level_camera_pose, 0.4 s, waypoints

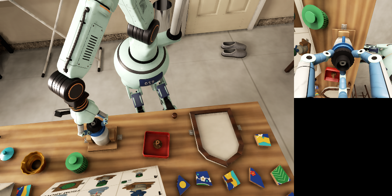R -246 659 319, 1 100 0, 37 0 93, 50, tips 0 -33 145, 27 17 145, -30 16 146. Base. Camera 810, -5 83 55, 100 6 0
R438665330501600500537500593050t500500500i500500500m500500500 B500500500

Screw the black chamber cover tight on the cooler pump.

R439664330501600500538500593053t500497500i503501500m498502500
